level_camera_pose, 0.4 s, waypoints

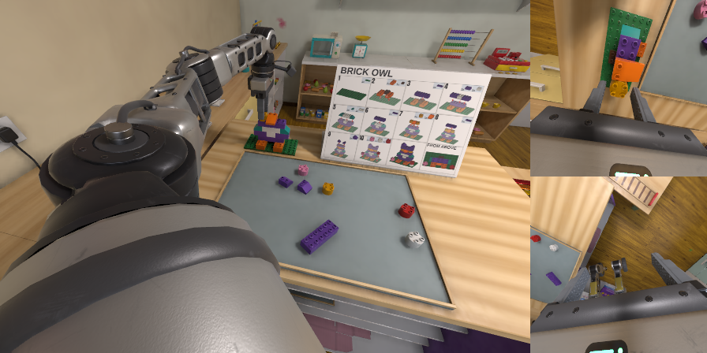R 505 115 -47, 0 100 0, 50 0 -87, 110. L -7 325 672, 0 100 0, -24 0 -97, 44. Base. Head 60 43. Camera 455, 0 68 73, 100 0 0
R626529238500600500550500413110 L498581418500600500476500403044 B500500500 E500500

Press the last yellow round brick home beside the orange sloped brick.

L507573406499600500475500403044 E498500
